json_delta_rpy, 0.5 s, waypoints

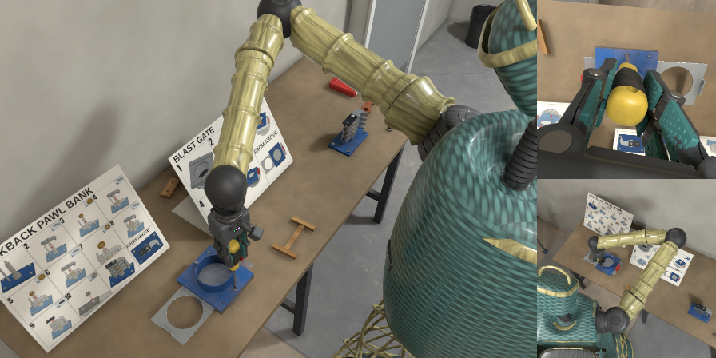R 538 -69 1094, 0 1 -100, 67 75 1, 31. Base. Camera 377 542 2028, 8 -67 -74, -99 -12 0

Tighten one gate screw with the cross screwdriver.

{"arm": {"position": {"x": 2.8, "y": 0.2, "z": 2.0}, "rotation": {"roll": -0.3, "pitch": -0.4, "yaw": 57.9}, "grip": 0.09}, "base": {"forward": 0.1, "left": 0.0, "turn_left": 0.0}}
